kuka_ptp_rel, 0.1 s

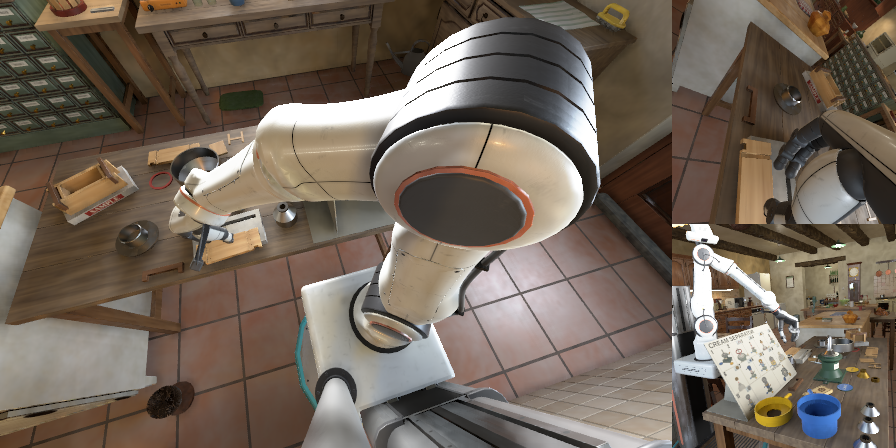R joints -50 0 132 -12 15 -11, 374 375 118, 12 -14 -98, 48 87 -7, 41, tips 22 36 176, 33 98 178, 9 98 177, -14 57 92, -30 56 83. Torso joints 451. Base. Camera 3 140 739, 46 -13 -88, -27 -96 0

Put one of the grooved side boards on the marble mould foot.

PTP_REL {A1 0.32, A2 0.21, A3 -0.38, A4 5.29, A5 0.86, A6 -9.55}
GRIP(47.0)
